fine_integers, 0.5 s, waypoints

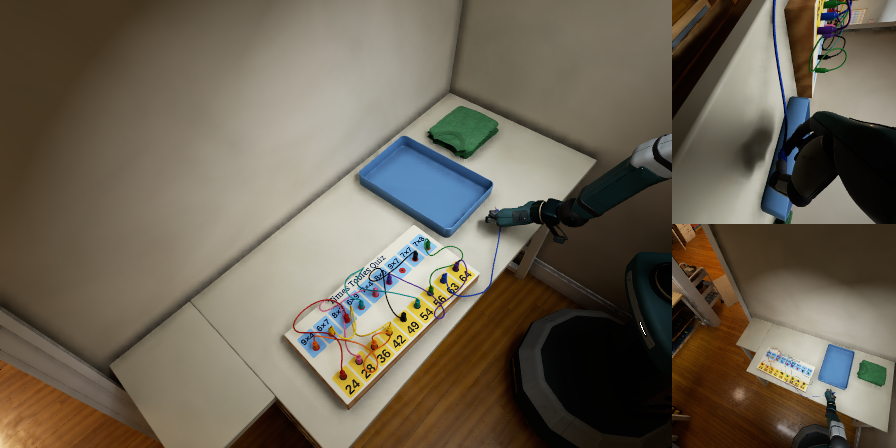R 468 -239 35, 22 -71 -67, 96 29 0, 1, tips 18 35 106, 19 58 107, 7 44 66. Base. Camera 760 633 1098, 14 -59 -79, -99 -13 -8
46763,-23892,3521,14199,19222,-6362,128,1821,3471,10644,1860,5832,10747,653,4365,6635,0,0,0

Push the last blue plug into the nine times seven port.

46856,-23897,4609,14311,19218,-6275,0,1887,4288,10166,1978,5137,10398,655,4366,6289,-13,-1,-3
